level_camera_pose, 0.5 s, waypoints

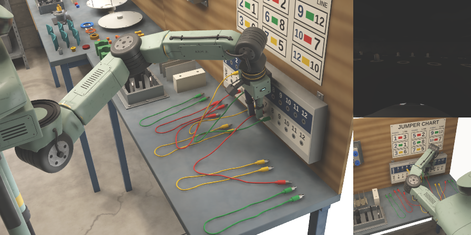R 176 708 1044, 11 97 22, 39 16 -91, 11. Base. Camera 829, -5 56 83, 100 9 0
R544677511511597522539516409011 B500500500

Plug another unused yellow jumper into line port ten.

R543676510510597521539516409026
